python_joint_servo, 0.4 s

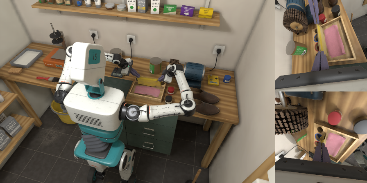R joints 118 74 -108 100 -63 66 -74, 513 -299 125, 35 48 -80, -92 0 -40, 3. L joints 122 10 -112 94 104 -41 -13, 511 -119 124, 36 -48 -80, -92 0 -40, 2. Torso joints 322. Base. Camera -597 -485 1149, 66 22 -72, 30 -96 -3
right.servo_j([2.067, 1.287, -1.893, 1.742, -1.092, 1.145, -1.289])
right.gripper.move(0.003)
left.servo_j([2.128, 0.180, -1.961, 1.636, 1.814, -0.710, -0.232])
left.gripper.move(0.002)
torso.move(0.322)
base.move(0.000, 0.000, 0.000)

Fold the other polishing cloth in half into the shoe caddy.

right.servo_j([2.029, 1.484, -1.926, 1.984, -1.223, 1.025, -1.273])
right.gripper.move(0.004)
left.servo_j([2.225, 0.123, -2.109, 1.871, 1.477, -0.537, 0.212])
left.gripper.move(0.004)
torso.move(0.320)
